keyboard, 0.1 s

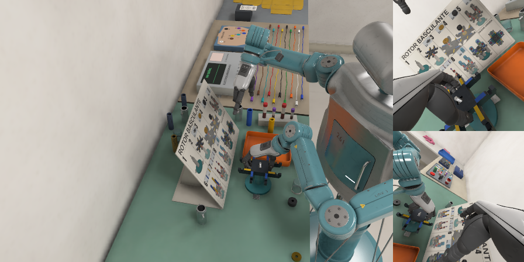R 123 719 909, 1 100 0, -58 1 -81, 72, tips 15 -12 123, 16 106 124, 6 43 74. L 176 917 785, 0 100 0, 98 0 -21, 53, tips 15 -11 125, 24 -78 125, 6 -79 125. Base. Camera 1020, -4 68 73, 100 6 0

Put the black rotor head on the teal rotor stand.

R> x1 L> x14 thumb -1 16 3 index 1 -9 1 middle 0 -9 2
